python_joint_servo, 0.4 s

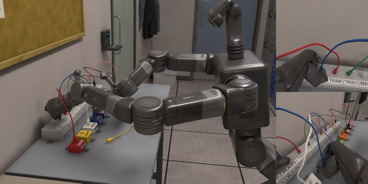R joints 102 0 -100 77 -136 97 -17, 643 31 881, 63 22 -75, 33 -94 0, 10, tips 17 29 107, 18 63 108, 7 44 65, -10 42 58, -22 41 53. L joints 93 29 -80 63 67 -41 75, 763 113 900, 23 -63 -74, -94 -34 0, 11, tips 18 -28 107, 18 -63 108, 7 -44 66, -10 -42 58, -22 -41 53. Torso joints 184. Base. Camera 260 1175 1376, 15 -94 -32, -99 -16 1
right.servo_j([1.779, 0.001, -1.751, 1.347, -2.378, 1.686, -0.292])
right.gripper.move(0.010)
right.move_thumb(0.017, 0.029, 0.107)
right.move_index(0.018, 0.063, 0.108)
right.move_middle(0.007, 0.044, 0.065)
right.move_ring(-0.010, 0.042, 0.058)
right.move_little(-0.022, 0.041, 0.053)
left.servo_j([1.616, 0.498, -1.404, 1.101, 1.167, -0.712, 1.309])
left.gripper.move(0.011)
left.move_thumb(0.018, -0.028, 0.107)
left.move_index(0.018, -0.063, 0.108)
left.move_middle(0.007, -0.044, 0.066)
left.move_ring(-0.010, -0.042, 0.058)
left.move_little(-0.022, -0.041, 0.053)
torso.move(0.184)
base.move(0.000, 0.000, 0.000)

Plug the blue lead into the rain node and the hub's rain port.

right.servo_j([1.777, 0.000, -1.752, 1.345, -2.379, 1.684, -0.292])
right.gripper.move(0.001)
right.move_thumb(0.018, 0.035, 0.107)
right.move_index(0.019, 0.058, 0.108)
right.move_middle(0.006, 0.044, 0.074)
right.move_ring(-0.010, 0.040, 0.066)
right.move_little(-0.021, 0.039, 0.059)
left.servo_j([1.614, 0.497, -1.403, 1.099, 1.167, -0.711, 1.308])
left.gripper.move(0.002)
left.move_thumb(0.018, -0.034, 0.107)
left.move_index(0.019, -0.059, 0.108)
left.move_middle(0.006, -0.044, 0.074)
left.move_ring(-0.010, -0.040, 0.066)
left.move_little(-0.021, -0.039, 0.060)
